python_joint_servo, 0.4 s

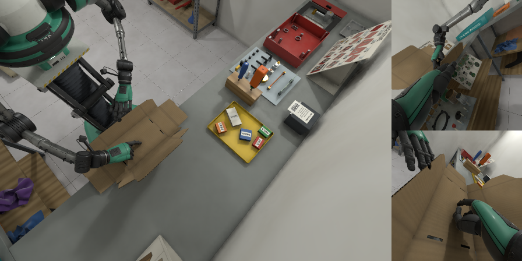R joints 14 19 -10 91 59 -73 -59, 473 -144 825, 6 13 -99, 42 90 14, 0, tips 33 78 95, 28 114 120, 5 41 64, -9 38 59, -22 38 54. L joints -11 38 -33 122 47 -32 -29, 303 19 818, 17 -32 -93, -49 79 -36, 29, tips 55 -104 74, 27 -143 97, 4 -153 102, -16 -143 100, -38 -121 87. Torso joints 324. Base. Camera 820 -193 1673, -16 35 -92, 84 53 6
right.servo_j([0.245, 0.336, -0.166, 1.587, 1.023, -1.277, -1.022])
right.gripper.move(0.000)
right.move_thumb(0.033, 0.078, 0.095)
right.move_index(0.028, 0.114, 0.120)
right.move_middle(0.005, 0.041, 0.064)
right.move_ring(-0.009, 0.038, 0.059)
right.move_little(-0.022, 0.038, 0.054)
left.servo_j([-0.196, 0.669, -0.583, 2.121, 0.816, -0.560, -0.499])
left.gripper.move(0.029)
left.move_thumb(0.055, -0.104, 0.074)
left.move_index(0.027, -0.143, 0.097)
left.move_middle(0.004, -0.153, 0.102)
left.move_ring(-0.016, -0.143, 0.100)
left.move_little(-0.038, -0.121, 0.087)
torso.move(0.324)
base.move(0.000, 0.000, 0.000)

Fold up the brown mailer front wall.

right.servo_j([0.253, 0.337, -0.191, 1.575, 0.985, -1.284, -1.006])
right.move_thumb(0.033, 0.077, 0.095)
right.move_index(0.029, 0.101, 0.124)
left.servo_j([-0.065, 0.577, -0.567, 2.119, 0.728, -0.806, -0.396])
left.move_ring(-0.018, -0.145, 0.097)
left.move_little(-0.040, -0.125, 0.083)
